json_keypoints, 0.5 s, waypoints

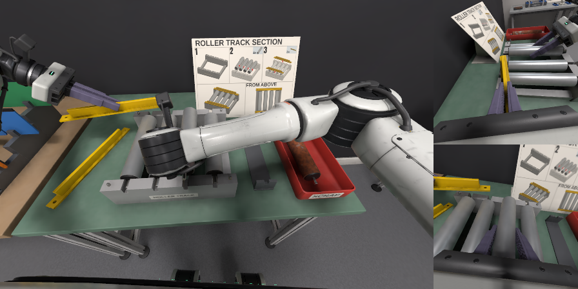R 489 105 894, 75 7 -66, 9 -100 0, 49. L 572 348 949, 23 -75 -63, -96 -29 0, 9. Base. Head 2 49. Camera 149 3 1250, 66 2 -75, 4 -100 0
{"right": {"points": [399.3, 97.2, 972.9, 486.1, 139.9, 893.9, 492.4, 71.0, 893.8]}, "left": {"points": [544.5, 437.6, 1024.7, 557.5, 343.8, 949.5, 585.6, 352.4, 949.4]}, "base": [0.0, 0.0, 0.000], "head": [0.038, 0.850]}

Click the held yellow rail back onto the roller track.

{"right": {"points": [398.4, 97.2, 948.4, 485.8, 135.2, 869.7, 491.3, 76.3, 869.6]}, "left": {"points": [544.2, 437.5, 1025.3, 561.5, 344.9, 950.2, 581.0, 350.9, 950.1]}, "base": [-0.1, 0.0, 0.000]}
